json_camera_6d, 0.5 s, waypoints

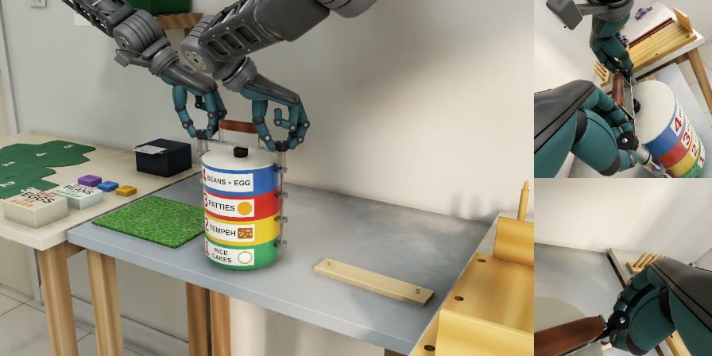R 27 -65 1060, 13 93 35, 97 -20 16, 20, tips 14 29 124, 23 64 125, 6 64 125, -10 43 55. L -128 -94 1143, 14 95 30, -95 4 30, 20, tips 16 -30 124, 24 -66 126, 7 -65 125, -10 -43 56. Base. Camera 1294, 0 -95 -33
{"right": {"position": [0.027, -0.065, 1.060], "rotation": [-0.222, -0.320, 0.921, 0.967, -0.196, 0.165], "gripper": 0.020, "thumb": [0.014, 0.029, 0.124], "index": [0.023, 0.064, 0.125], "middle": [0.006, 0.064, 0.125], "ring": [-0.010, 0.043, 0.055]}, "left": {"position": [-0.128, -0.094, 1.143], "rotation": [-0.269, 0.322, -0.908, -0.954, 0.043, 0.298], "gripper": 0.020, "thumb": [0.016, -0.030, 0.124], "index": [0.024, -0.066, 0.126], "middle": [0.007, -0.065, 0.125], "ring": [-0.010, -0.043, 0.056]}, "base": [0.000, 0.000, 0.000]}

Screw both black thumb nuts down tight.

{"right": {"position": [0.026, -0.066, 1.061], "rotation": [-0.275, -0.314, 0.909, 0.953, -0.214, 0.214], "gripper": 0.007, "thumb": [0.015, 0.028, 0.124], "index": [0.024, 0.064, 0.125], "middle": [0.006, 0.064, 0.125], "ring": [-0.010, 0.042, 0.056]}, "left": {"position": [-0.128, -0.094, 1.142], "rotation": [-0.214, 0.321, -0.922, -0.969, 0.052, 0.243], "gripper": 0.019, "thumb": [0.015, -0.030, 0.124], "index": [0.024, -0.066, 0.126], "middle": [0.007, -0.065, 0.125], "ring": [-0.010, -0.042, 0.056]}, "base": [0.000, 0.000, 0.000]}
